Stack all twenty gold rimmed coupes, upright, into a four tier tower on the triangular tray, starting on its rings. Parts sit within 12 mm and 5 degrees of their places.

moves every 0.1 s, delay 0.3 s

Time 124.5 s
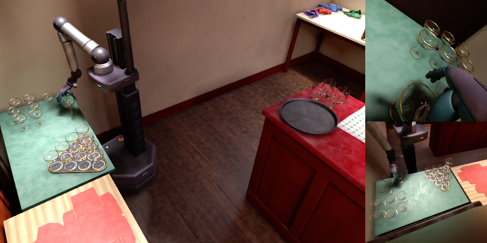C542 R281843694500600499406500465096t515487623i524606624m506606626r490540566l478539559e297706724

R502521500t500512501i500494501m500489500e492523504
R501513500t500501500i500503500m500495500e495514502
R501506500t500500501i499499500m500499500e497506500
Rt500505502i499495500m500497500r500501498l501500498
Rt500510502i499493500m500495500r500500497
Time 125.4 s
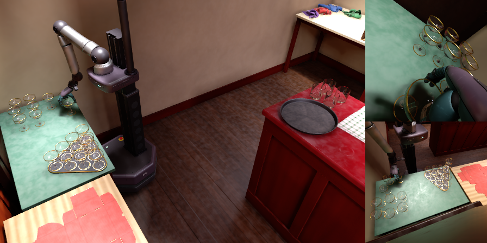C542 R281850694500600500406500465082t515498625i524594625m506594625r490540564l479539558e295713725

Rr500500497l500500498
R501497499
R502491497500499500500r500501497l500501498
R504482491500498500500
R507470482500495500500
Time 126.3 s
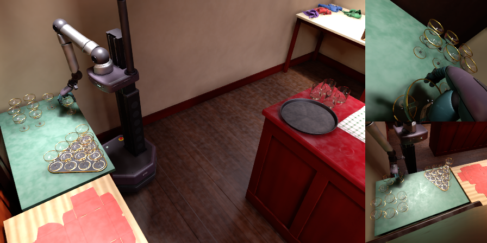C542 R283844691500600500407500462081t515498625i524594626m506594625r491541557l479541552e296705721

R523472436500489500500
R523475435500489500500e496481449
R524475434500489500500
R524475434500489500500
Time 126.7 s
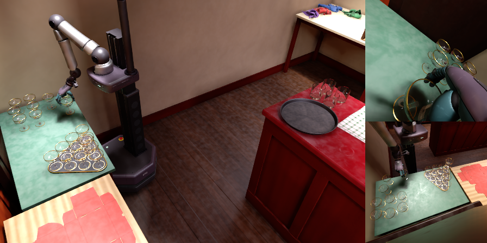C542 R289832673500600500412500452081t515498625i524594626m506594625r490542556l478542551e296695706

R524474434499488500500
R524474434499488500500
R524475434499488500500
R524477433500489500500
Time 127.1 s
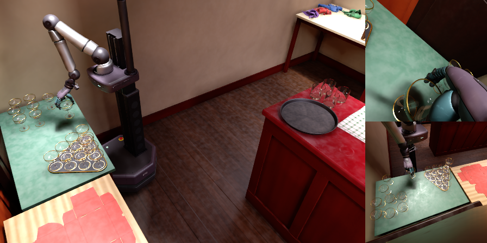C542 R295825654500600500418500442081t515498625i524594626m506594625r490543556l478542551e295690692

R524481432500489500500
R525485431499489500500e525487450
R525490431499489500500e522494453
R526494431499489500500e520499454
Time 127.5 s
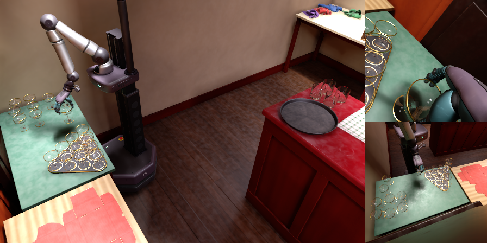C542 R304816630500600500428500431081t515498625i524594626m506594625r490543556l478542551e304680668

R526497431500488500500e520502454
R526499430500488500500e520505455
R526499430500488500500
R526500431499489500500
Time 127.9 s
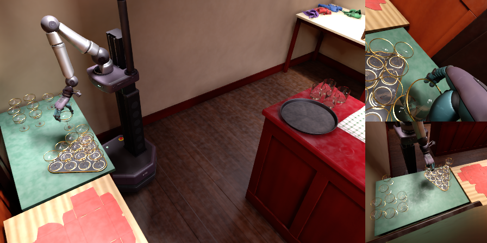C542 R312813607500600500437500422081t515498625i524594626m506594625r490543556l478542551e312679653

R525500433499489500500
R523501437499489500500
R520501446499490500500
R515501458499493500500
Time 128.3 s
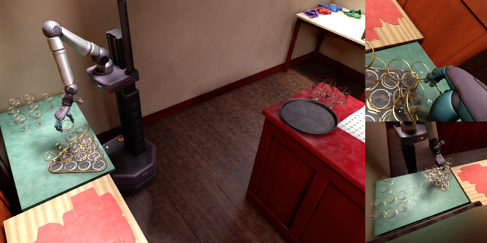C542 R320814584500600500448500415081t515498625i524594626m506594625r490543556l478542551e319681638

R510501473499495500500
R505500486
hold
R500499500500500500500
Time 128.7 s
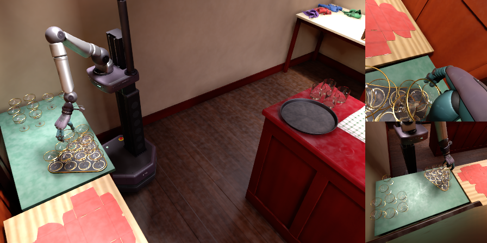C542 R327814566500600500457500410081t515498625i524594626m506594625r490543556l478542551e325684630

hold
hold
hold
hold
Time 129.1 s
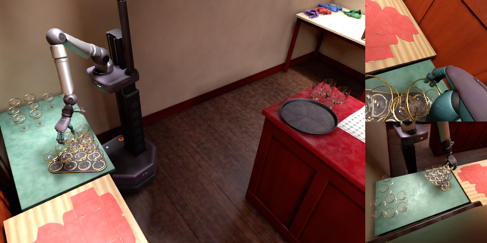C542 R328815563500600500459500409081t515498625i524594626m506594625r490543556l478542551e325684629

hold
R500498502t501509501
R499498503
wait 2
R500499502
hold
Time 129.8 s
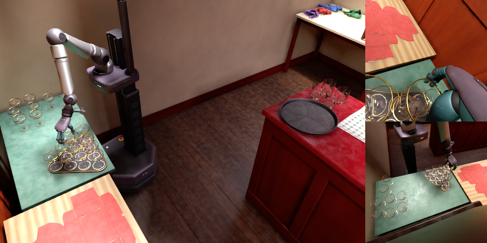C542 R327815564500600500458500409081t515498625i524594626m506594625r490543556l478542551e325684629

hold
R503505501e496506496
R507510501500500501500t499509501i500494501m500495500e496510492
R508513501e496513490
R508513501e497512490
R505510501500501501500e497511492
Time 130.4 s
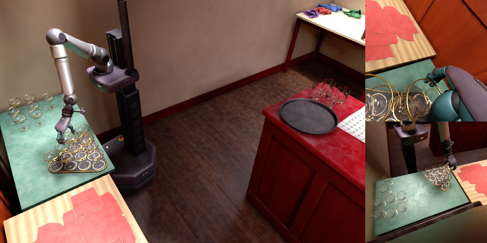C542 R328816564500600500458500409081t515498625i524594626m506594625r490543556l478542551e324685628

R503508502e497509494
R501505502
R500502501500500500500
hold
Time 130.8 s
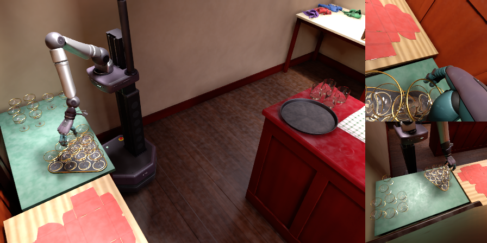C542 R330820564499600500458500409081t515498625i524594626m506594625r490543556l478542551e324688626

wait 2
Rt500505501i500497500m500498500
Rt500499500i500499500m500499500
Rt500498500i500502500m500502500
Rt500496500i500504500m500504500
R500499502t500493499i500510499m500513500r500499502l500499501
Rt501494499m500511500r500497503l501498505
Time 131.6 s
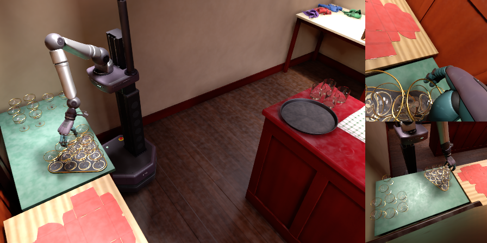C542 R330821564499600500458500409084t514495625i524595626m506594625r490543556l478542551e323690625

Ri499505499r500499505l500499503
Rm500501500r500499503l501499505
Ri500501500r500500502l500500503
R500498501r500500502
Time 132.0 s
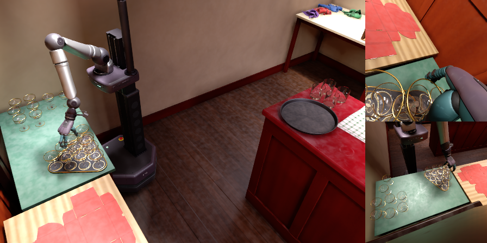C542 R330821564499600500458500409096t515489623i524605625m506606625r490541559l478541554e323690625

R499493501500501500500r500500502l500500502
R497485503500503500500r500500502
R492473507500507500500r500500502
R484466514499511500500r500500502l501499501
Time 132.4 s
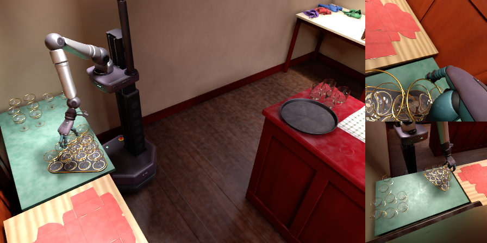C542 R330820564499600500458500409096t516488623i524604625m506606625r490541562l478540558e323689625

R474469525499514500500r500500502
R466479535500516500500
R459494544500518500500r500499501
R455505548500519500500
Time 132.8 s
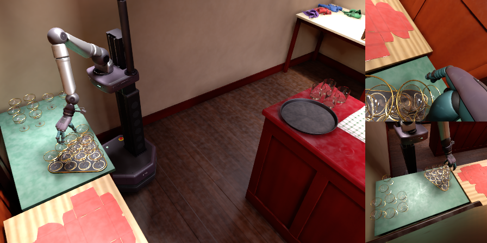C542 R326811567499600500449499414096t516488623i524604625m506606625r490541565l479539559e328681631

R452513551500519500500e470506520
R452518552500518500500
R451520553500518500500
R451520553500518500500
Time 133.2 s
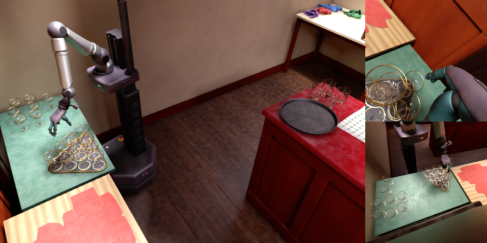C542 R311811581499600500432499427096t516488623i524604625m506606625r490540566l479539559e323678638

R450519553500519500500
R450518552500519500500
R450517551500519500500e470515525
R450517551500518500500e471515527
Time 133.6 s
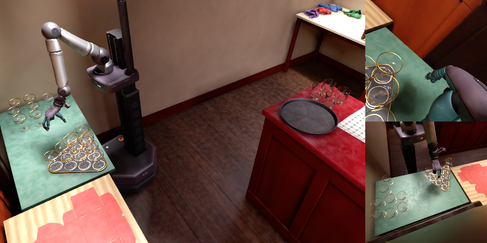C542 R295818598499600500418500442096t516488623i524604625m506606625r490540566l479539559e312683645

R451516551500518500500
R451515551500518500500
R451514551500518500500
R451513551500519500500
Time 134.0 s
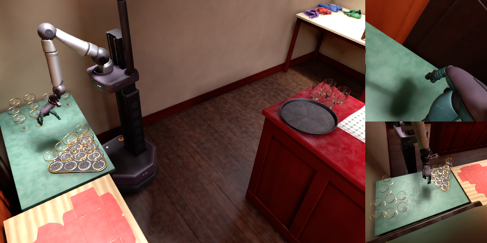C542 R278823615500600500408500461096t516488623i524604625m506606625r490540566l479539559e303687653

R450512551500519500500
R450511551500519501500
R450510551500518501500e485514521
R451511551500518500500
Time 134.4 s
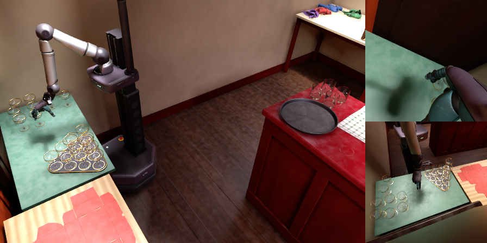C542 R262828631500600500402500481096t515488623i524604625m506606625r490540566l479539559e297691660

R452513550500518500500
R455517547500519500500
R459522542500518501500
R466525535500517501500
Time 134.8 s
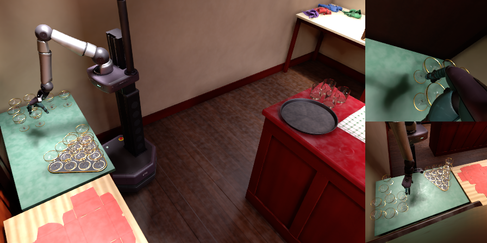C542 R245832647500600500400500502096t515488623i524604625m506606625r490540566l479539559e292696666

R476524525500513500500
R486520516500509500500
R493512508500505500500
hold
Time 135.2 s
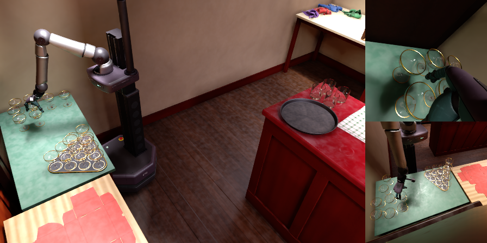C542 R233840660500600500402500521096t515488623i524604625m506606625r490540566l479539559e287705666

hold
hold
hold
hold
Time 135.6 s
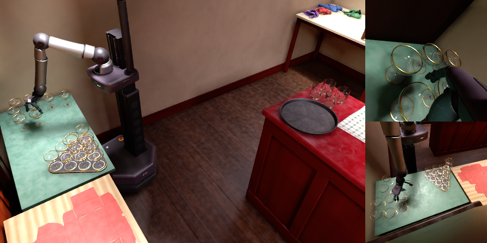C542 R231843661501600500403501525096t515488623i524604625m506606625r490540566l479539559e286708665

hold
R502499499
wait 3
R501500500
hold
hold
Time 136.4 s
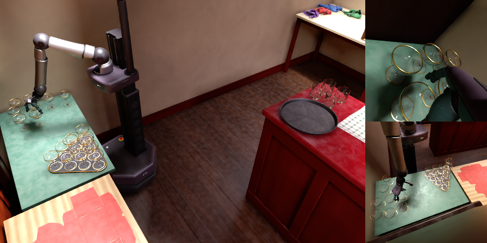C542 R231843661501600500403501525096t515488623i524604625m506606625r490540566l479539559e286708665

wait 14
R501511500t500508502i500496501m500495500
R500521500500501501500t500509501i500488500m500488500
R501522501i500490500m500488500
R500514501t499504500i500494499m500495500
Rt499501500i500505500
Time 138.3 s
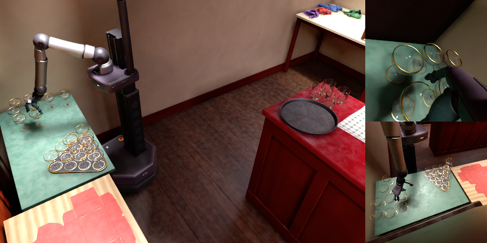C542 R231846661500600500403500525089t516495625i524597627m506600625r490540566l479539559e285711665

Rt500507501i500501500m500499500
R501501500t501512502i500497501m500496500r500500497l500500498
Rt501513502i499494501m500494500
Rr500500497l501500497
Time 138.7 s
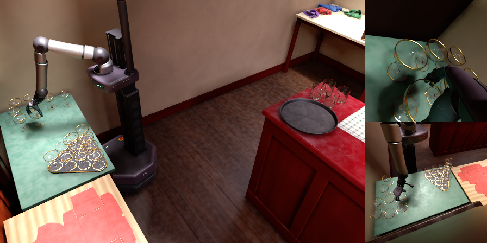C542 R231850661500600500403500526085t515497624i524596626m506596625r490540566l479539559e284714666

Ri500494500m500493500r500500497
Rr500500497l501501498
Rr500500497l500500498
R502497500
R504492499500499500500t500511501i499495501r500501497l500500498
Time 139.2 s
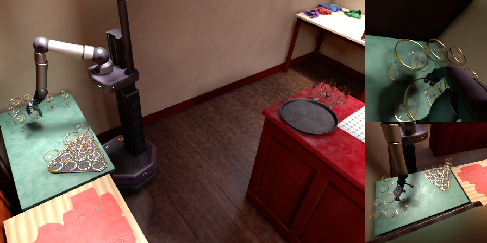C542 R231850661500600500403500526081t515499625i524594626m506596625r490540561l479540556e284714665

R509481495e507482500
R515468491500498500500
R524460485500497500500r499501499l500501498
R533457479500495500500
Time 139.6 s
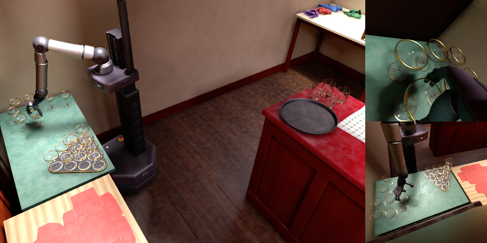C542 R232848661500600500403500525081t516499625i524595626m506596625r491540558l479540553e284712665

R541460473500495500500
R547465469500495500500r500501499l500501499
R552470466500495500500e526468483
R555473463500495500500e526471481
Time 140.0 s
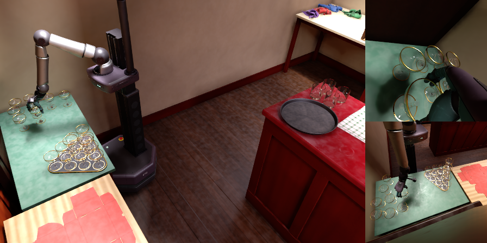C542 R239837656500600500402500522081t516499625i523595626m506596625r490541557l478541551e289702664

R557476462500495500500e527474479
R559478461500495500500e528477477
R560480461501495499500e529480476
R561481461501495499500
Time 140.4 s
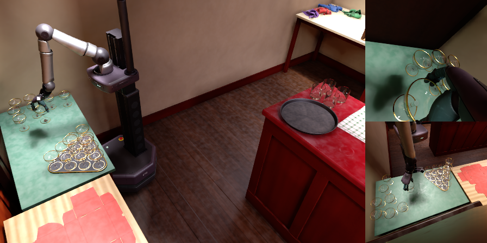C542 R258826643499600500401499516081t516499625i523595626m506596625r490542556l478542551e300689657

R561482461500494499500
R561483461500494500500
R561485460500495500500
R561487460500495500500
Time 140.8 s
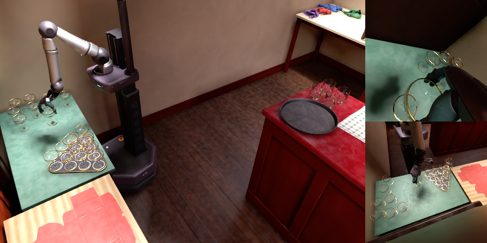C542 R278819630500600500401500510081t516499625i523595626m506596625r490542556l478542551e309682649

R561489460500495500500
R562491460500495499500
R562493460500495499500e523502475
R561495460500495499500
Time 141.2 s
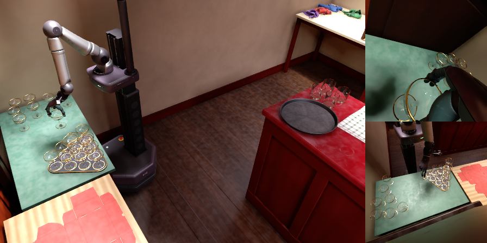C542 R298815616499600500400499504081t516499625i523595626m506596625r490542556l478542551e319679641

R560498461500495500500
R558500462500495500500
R554501464500495500500
R550502467500495499500
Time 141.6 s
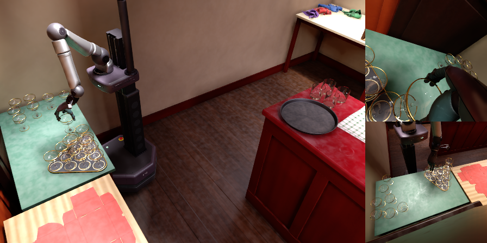C542 R318813603500600500400500499081t516499625i523595626m506596625r490542556l478542551e327680632

R542503473500495499500
R534503478
R523502486
R513501492499499500500
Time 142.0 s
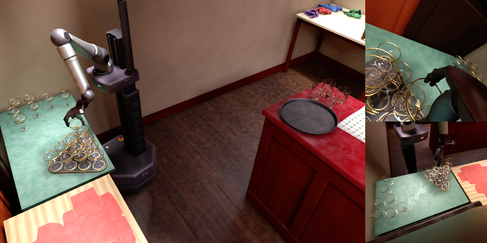C542 R335814591500600501400500493081t516499625i523595626m506596625r490542556l478542551e334684623

hold
hold
hold
hold
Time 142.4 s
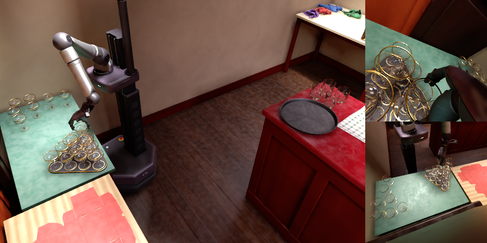C542 R341815587500600500400500491081t516499625i523595626m506596625r490542556l478542551e336686620

hold
R499499502
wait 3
R500504499
R500509496501499500500
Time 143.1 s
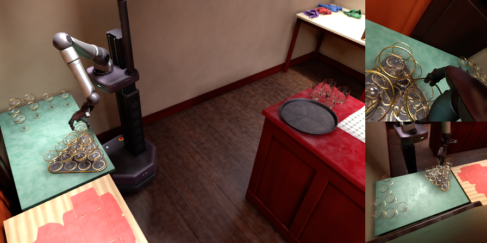C542 R341815587500600500400500491081t516499625i523595626m506596625r490542556l478542551e336686620

R500512494
R500512494
R500510496
R500508499
hold
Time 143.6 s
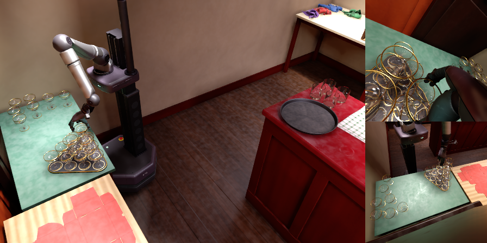C542 R341818586500600501400500490081t516499625i523595626m506596625r490542556l478542551e336689617

R500502501
hold
hold
Rt499507500i501496500m500495500r500501500
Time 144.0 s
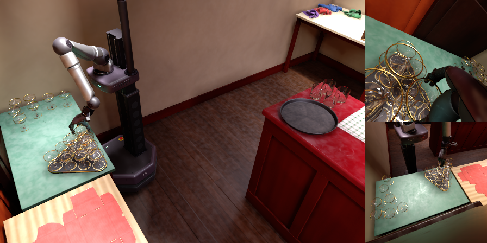C542 R341821585500600501400500490081t515499625i523595626m506596625r490542556l478542551e336691616

R500500502t500503500i500499500m500498500
Rt500499500i500501500m500501500r500499500
R500499502t500497500i499504500m500503500r500499500
Rt500496500i500504500m500505500
Rt500492499i500508499m500510500r500500503l500499503
Rm500508500r500499503
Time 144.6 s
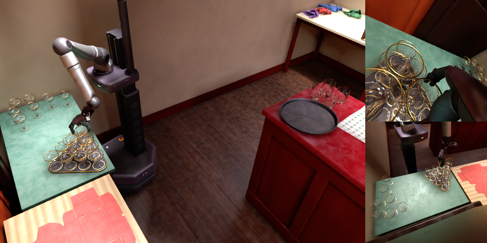C542 R341821585500600501400500490085t515496624i524597626m506597625r490542556l478542551e336691616

Rt500496499i500505499m500504500r500499507l501498506
Rl501499503
Rt500499500
Rr500500502l500500502
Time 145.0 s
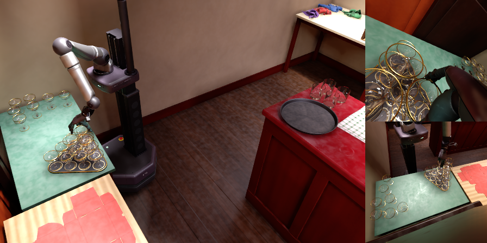C542 R341821585500600501400500490096t515489623i524605624m506606625r490541560l478540554e336691616

R500498501r500500502
R500494502r500500502
R499487504l500500502
R495475510500499499500
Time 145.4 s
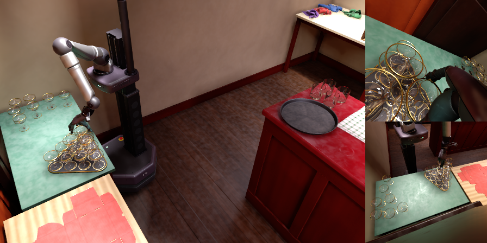C542 R341821585500600501400500490096t515488623i524606624m506606625r490540564l478539557e336691616

R487466515500498499500
R476467520500497500500l501500500
R465475523500496500500
R455486526500496500500
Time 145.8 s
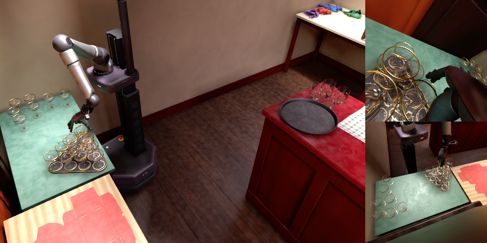C542 R339814587500600501401501489096t515488623i524606624m506606625r490540566l478539560e335685621

R447495528500496500500
R441503529500496500500
R438508530500496500500
R436512531500496500500e470503523
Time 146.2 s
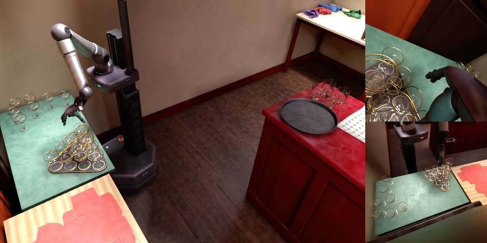C542 R326808594501600501401501485096t515488623i524606624m506606625r490540566l479539559e331677633

R435515532499496500500
R434516532499496500500
R434517531499496500500
R434517531500496501500
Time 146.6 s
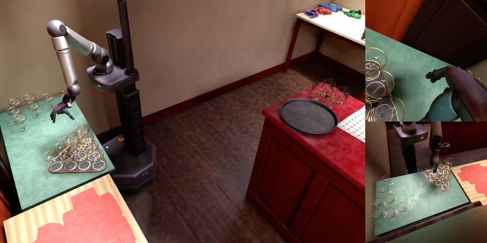C542 R305812603501600501402501480096t515488623i524606624m506606625r490540566l479539559e322677641

R434517532500496501500e464516528
R434516532500496501500e464517532
R434515533500496500500
R434514533499496500500
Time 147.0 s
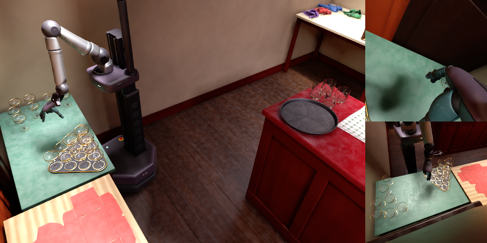C542 R283818613501600501403501476096t515488623i524606624m506606625r490540566l479539559e311681648

R435513533499496500500
R435513533499496501500
R435513533500496501500
R435513533500496501500
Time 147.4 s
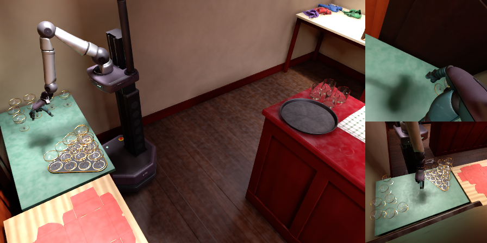C542 R261823623501600501404501471096t515488623i524606624m506606625r490540566l479539559e300687659

R435514533500496500500
R437514533500496500500
R439516532499496500500
R442518530499496501500
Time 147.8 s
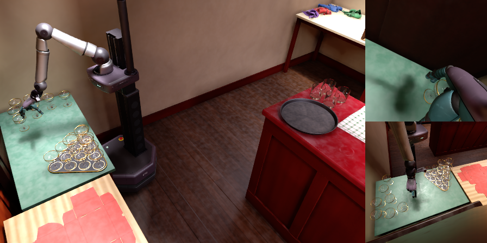C542 R240827633501600501406501466096t515488623i524606624m506606625r490540566l479539559e292695670

R446521528499496501500
R452524525500496501500
R459527521500496501500
R471525515
